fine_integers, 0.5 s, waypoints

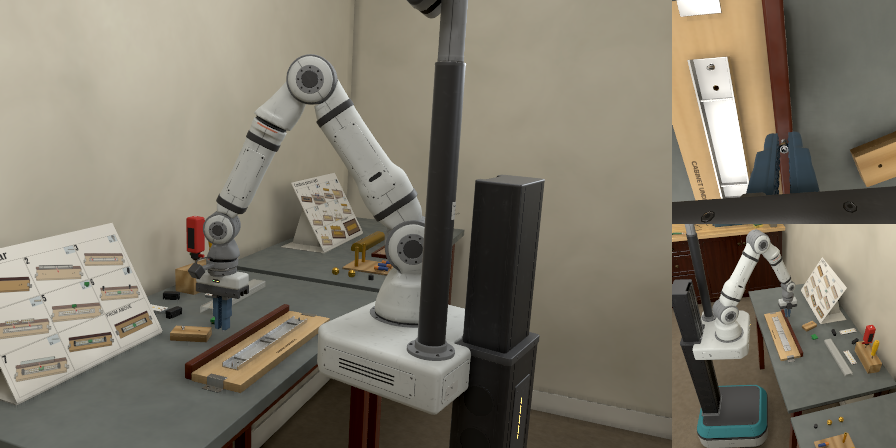R 412 219 83, 0 0 -100, 97 23 0, 8. Base. Camera -566 1136 587, 58 -79 -20, -80 -59 3
41151,21903,8284,19468,24580,-25,759,0,0,0

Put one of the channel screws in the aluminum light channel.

33528,24224,5851,19506,24628,-49,2,-3,0,0
